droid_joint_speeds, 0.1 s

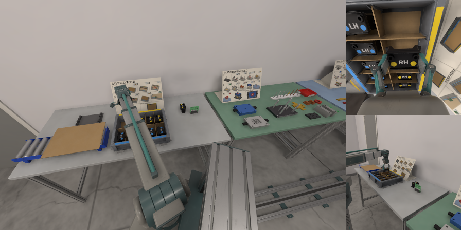R joints 44 94 91 91 0 -94 -74, 511 -444 117, 0 0 -100, 50 -86 0, 69. Torso joints 656. Base. Camera -19 93 799, 23 -67 -70, -95 -32 0

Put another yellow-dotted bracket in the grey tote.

[0.00, -0.21, -0.005, -0.005, 0.00, 0.21, 0.00, 0.40, 0.000, 0.000, 0.000, 0.00]
